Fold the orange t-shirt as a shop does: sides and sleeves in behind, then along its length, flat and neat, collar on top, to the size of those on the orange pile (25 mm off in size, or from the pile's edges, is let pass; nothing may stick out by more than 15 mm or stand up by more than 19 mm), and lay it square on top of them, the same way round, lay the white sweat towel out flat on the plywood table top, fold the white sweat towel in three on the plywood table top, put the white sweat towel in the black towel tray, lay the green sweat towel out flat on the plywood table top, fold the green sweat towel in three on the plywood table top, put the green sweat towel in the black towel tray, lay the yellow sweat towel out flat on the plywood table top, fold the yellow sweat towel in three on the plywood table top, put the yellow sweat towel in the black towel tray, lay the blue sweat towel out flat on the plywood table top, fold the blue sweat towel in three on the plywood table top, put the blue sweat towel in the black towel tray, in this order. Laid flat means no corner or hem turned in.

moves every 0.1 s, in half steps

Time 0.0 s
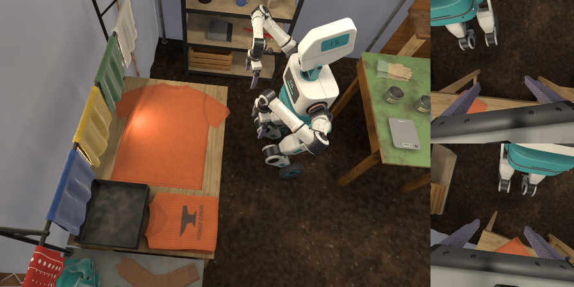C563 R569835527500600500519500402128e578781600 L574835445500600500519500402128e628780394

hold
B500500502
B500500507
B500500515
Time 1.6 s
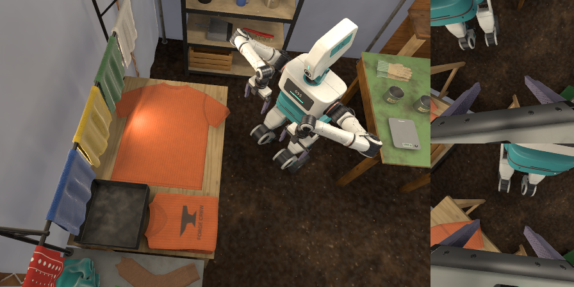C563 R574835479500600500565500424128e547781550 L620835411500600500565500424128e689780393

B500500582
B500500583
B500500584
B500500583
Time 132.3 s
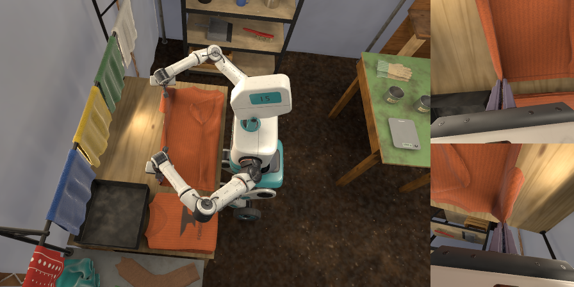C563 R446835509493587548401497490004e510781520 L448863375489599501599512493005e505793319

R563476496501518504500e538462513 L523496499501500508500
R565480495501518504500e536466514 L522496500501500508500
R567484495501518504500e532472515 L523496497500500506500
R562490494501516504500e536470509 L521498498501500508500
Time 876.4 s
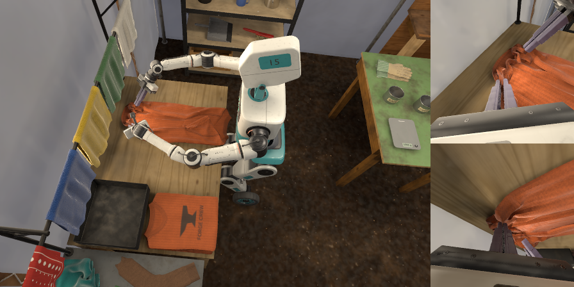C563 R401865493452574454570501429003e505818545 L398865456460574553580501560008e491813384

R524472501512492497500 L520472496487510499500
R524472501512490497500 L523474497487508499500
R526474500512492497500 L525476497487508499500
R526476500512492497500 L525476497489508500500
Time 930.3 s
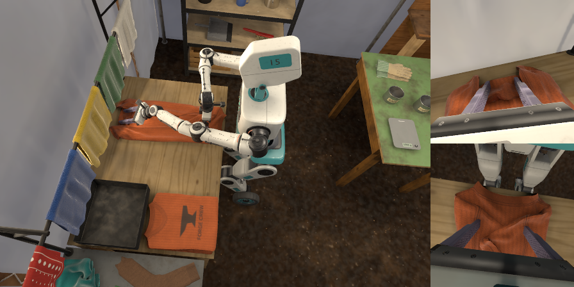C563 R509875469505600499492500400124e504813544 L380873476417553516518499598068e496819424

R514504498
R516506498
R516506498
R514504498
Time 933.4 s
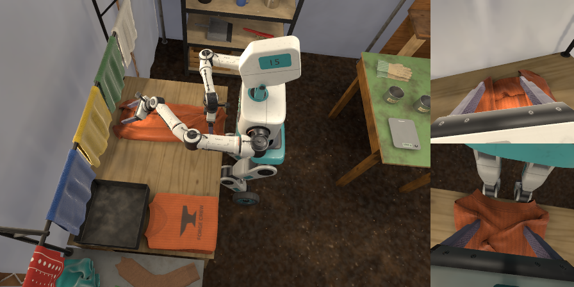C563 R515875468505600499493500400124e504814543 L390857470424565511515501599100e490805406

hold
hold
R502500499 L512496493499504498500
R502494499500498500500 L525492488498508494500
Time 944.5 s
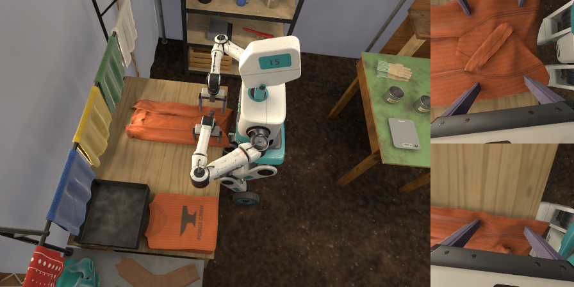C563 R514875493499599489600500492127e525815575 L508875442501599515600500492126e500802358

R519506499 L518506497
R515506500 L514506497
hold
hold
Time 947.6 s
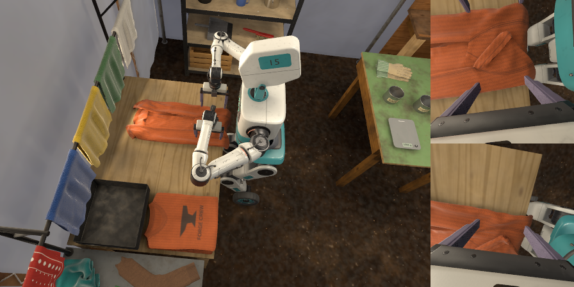C563 R516862494500600490600499493127e523809574 L510862441501599513600500493126e500795357

R468492506496508501500 L469494498504494500494
R460490508494508500500 L460492497504490500500
R455490507494508500491 L457490496504490500489
R452490509494510502500 L454490497506490500500
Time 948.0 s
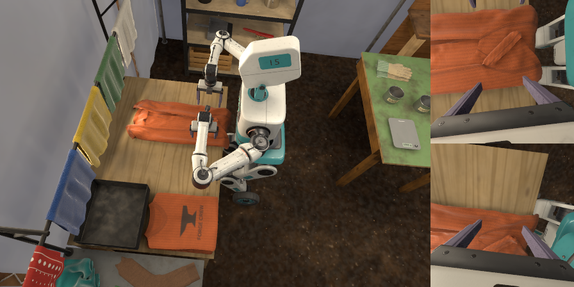C563 R508860495499599486599499487115e525808576 L502860441500599517600500498115e502796354

R448490510493512503494 L449490497506490500494e511498480
R444490512493512503500 L447490496507490501500e511494485
R440490511493512503494 L443490497507488501494
R435490511492512501500 L438492497509486501500
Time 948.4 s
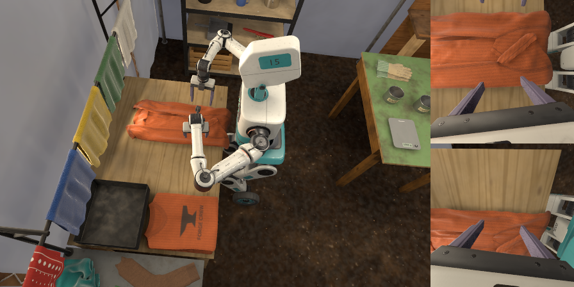C563 R496858497496598481598500479103e527808578 L490858440499598522600500506103e505796351

R434492512492514501493 L436492496509486501493
R432492512493514503500 L434492497509486501500
R430492513491514504494e497494497 L432492497509486501493
R427494512490514502500 L428492497509486501500
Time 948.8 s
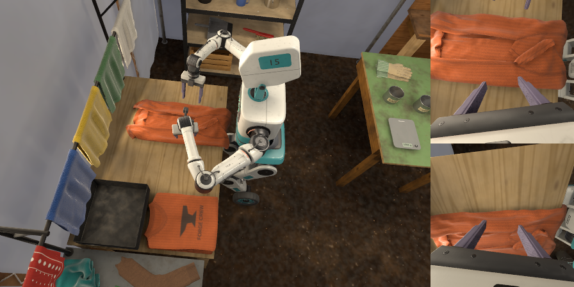C563 R481856500493597475595499469090e526808577 L476856439496596528599499517089e505797350

R425496513490516502492 L426494498509486501493
R425496511491516504500 L426496498511486500500
R425496513491516504494 L425498500512484502494
R423498512491516504500 L423498501510482503500
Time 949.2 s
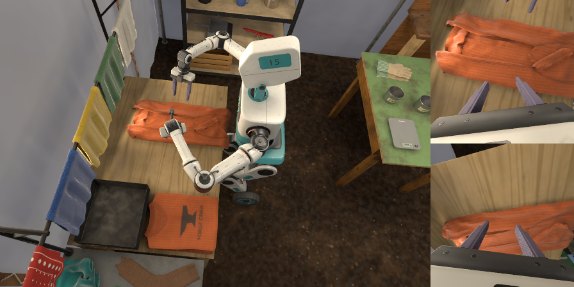C563 R465855503489594469591497458076e524809575 L459855438493593535596497527076e504799352

R423500512491518506494 L425500500510482503494
R423502512490520506500 L425502500510482504500e491504510
R425502511490520506495 L425502500510480504494e491502515
R425502511490520508500 L423502501509480505500
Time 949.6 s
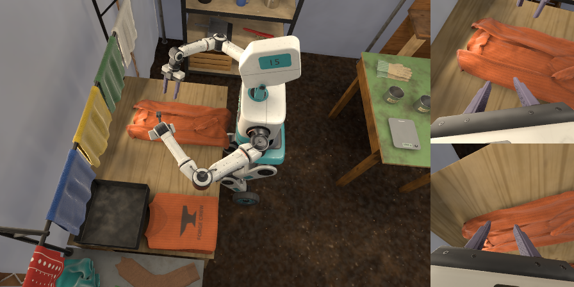C563 R448855505481591464584496446065e520810571 L443856439486590541591496540064e502800355

R425504511490520508494 L425504500509480505495
R429506511490520506500 L429506501510480504500
R431506511490518506496 L432506502510482504496
R432506508491518506500e483500479 L432506502509482505500
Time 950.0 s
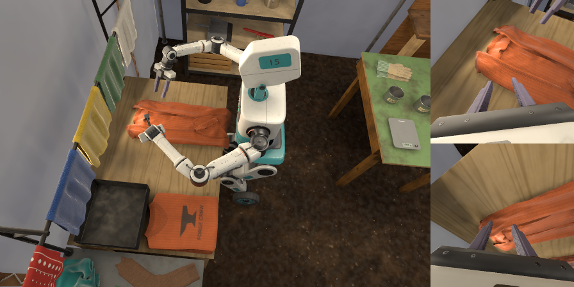C563 R432856507472588460576495435055e517812567 L427857439478587544585495552055e499803360

R437506508491518506495 L434506503509484505495
R440506507492516507500 L438508501508484503500
R443508508492514507497 L442508500508484503497
R447508508493514505500 L447508502506486504500
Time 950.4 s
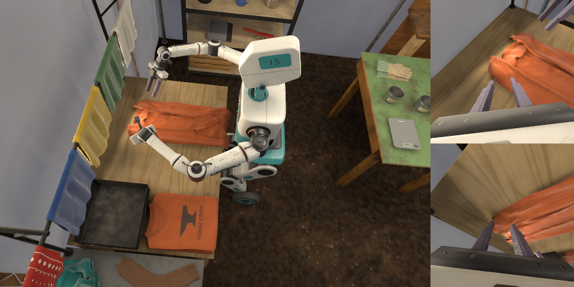C563 R419858509464584459568493427047e513813562 L413858439471584547578493562047e496805366

R451508507493514505497 L450508503506488504497
R455506505493512505500 L453506502505488502500
R461506505495510504500 L461506501505490502500
R477502503 L477502503503494503500
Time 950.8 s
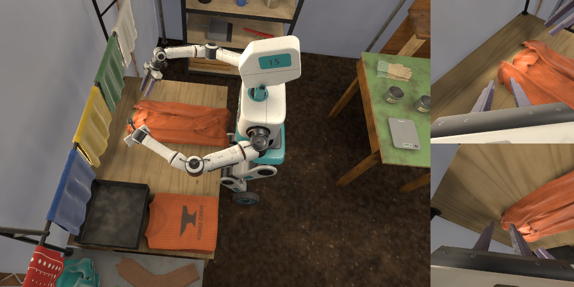C563 R409860510458581458561491422044e510814556 L404860439466581547573491568044e493807373

hold
hold
L499500498
R500502500 L499502498
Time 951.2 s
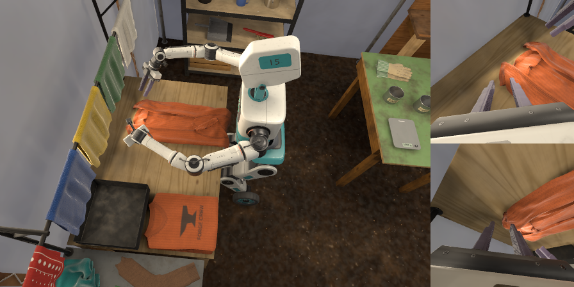C563 R408860510457580459561492421044e510814556 L403860440464581547572491569044e493807373

R497508497 L498508501
R495514493500500500497 L495514504500500500497
R494520491 L491518506
R494524491 L491522506
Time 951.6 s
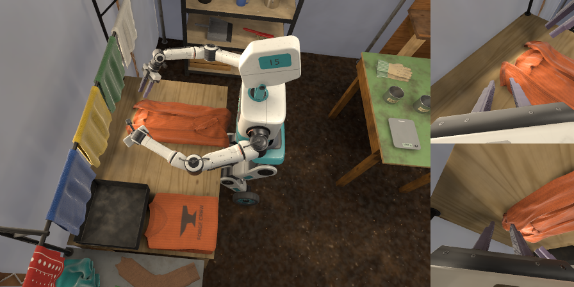C563 R407862509457580459561492421044e509815554 L401862440464581547572491569041e493808375

R494526490500502500495 L492526507
R494528490500502500497 L490526508500500500497
R492528490 L490526508
R492526490 L490528508
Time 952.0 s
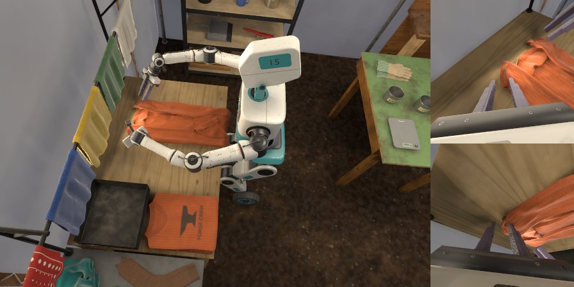C563 R406868507457580459560492421038e508817552 L400868442465581548572491568038e492811379

R493526492 L492526507
R491524495 L492524507
R493522494 L494520507
R494518496 L496518506
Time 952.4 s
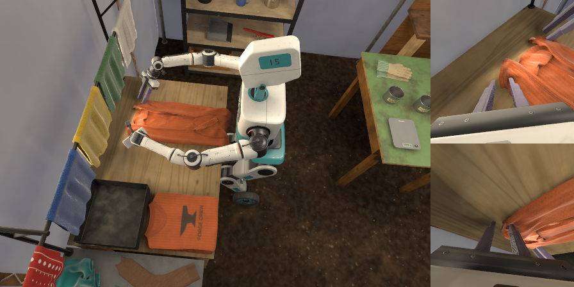C563 R404873506457580459560491421038e507819548 L398873443465581548572491568038e491813383

L496510501
hold
R498506501
hold
hold
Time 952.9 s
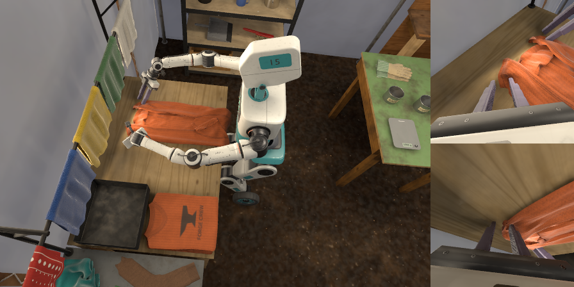C563 R404874506457580459560491421038e507819547 L398874444465580548572491568038e491814384

hold
R500498500 L498498501
R497490499501498497500 L498492501
R496486500 L498488501
R496484500 L497488499500498500500
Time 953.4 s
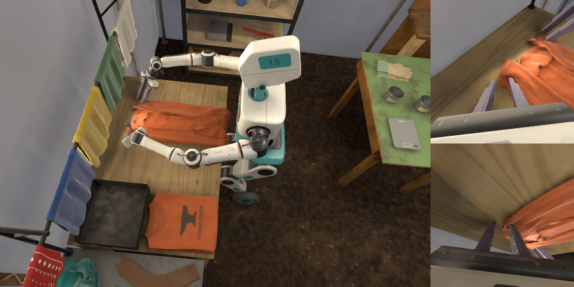C563 R403872505458581458561491421038e506818546 L397873444465581548572491569038e491813384

R490490502 L494492496
R483496500 L491498495
R485500500 L493504494
R489504500 L496506495
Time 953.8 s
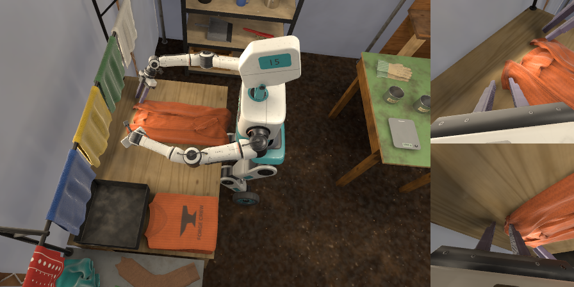C563 R401871505459581458561491421038e504816541 L396872443464581547572491569038e491812386

R494510502 L499510498
R497514499 L500512500
R500518500 L500514500
R502516499 L500512500
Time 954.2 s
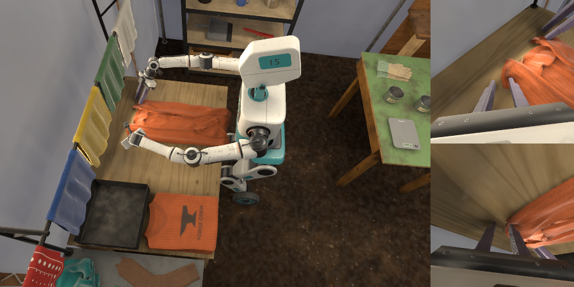C563 R400874505458581458561491421038e503816539 L396874443464580547572491569038e491813386

R500512500 L500508500
hold
hold
hold
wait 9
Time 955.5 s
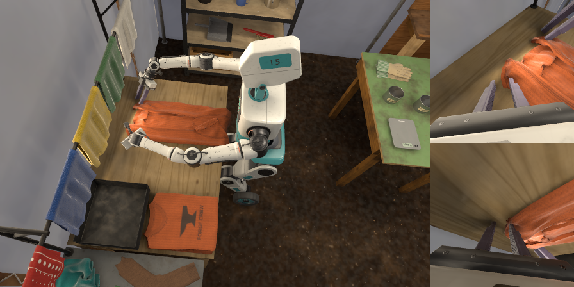C563 R400874505458581459561491421038e503817539 L396874443464580547572491569038e491814386

R502508499500500500495 L503508501497500499494
R503510497500500500489 L503510503497500499489
R505510496 L506510504499500498500
R504510494501500497495 L507510506499500498483
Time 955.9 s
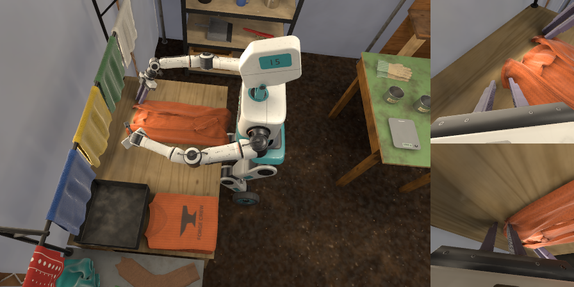C563 R400874505457580458561492421027e504818541 L397874443464580547572492569028e491813386

R504510494 L504510505499500498500
R505510496501500497494 L503512501499500498495
R505512496 L505512502
R505512496502500499495 L505512502497500499494
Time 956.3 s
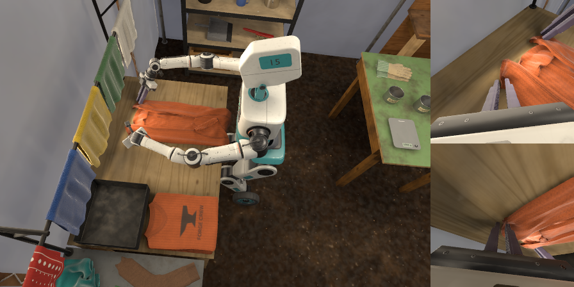C563 R401874504458581459561491421016e504818541 L397874444464580547571491569016e491814385

R507512495 L506512504
R505514496499500498497 L505514502499500498497
R505514496 L506514504
R505514496501498497495e501498502 L505516502497500499495
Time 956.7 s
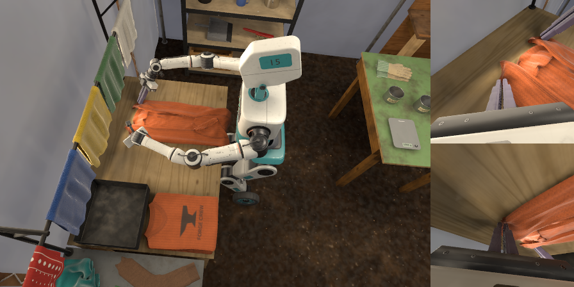C563 R402874503457580458561491421006e505819543 L398874445464580548571491570005e491814384

R506514493 L506516504
R505516496501500497500 L506516504
R505516496
hold
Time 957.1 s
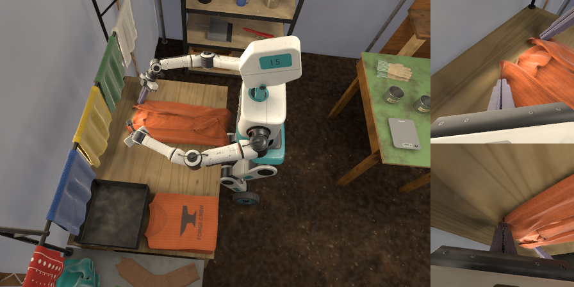C563 R402874502457580458561492421002e505818544 L399874446463580547571492570002e491814383

hold
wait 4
R501512502 L499512498499500498500
R498506505499502498500 L496508495502500499500
R493500509 L493502492
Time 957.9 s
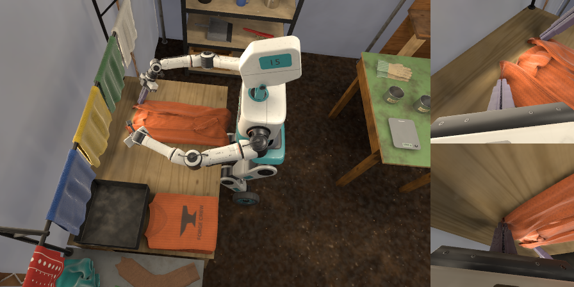C563 R402874502457580458561491421002e505818544 L398874445463580548571491569002e492814383

R490494513499502503500 L489496489501498502500
R487490512497504503500 L485490491501498502500
R489486511 L485484491503498503500
R490486508499502503500 L489484494
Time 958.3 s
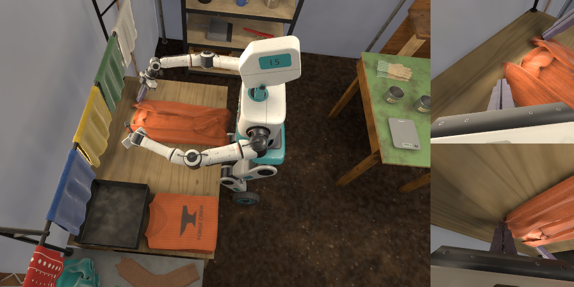C563 R400872505455579458559491420002e505817544 L396872443462579548571491570002e491813383

R491488506499502503500 L493490492503498501500
L495494498
L497500499
R500502500
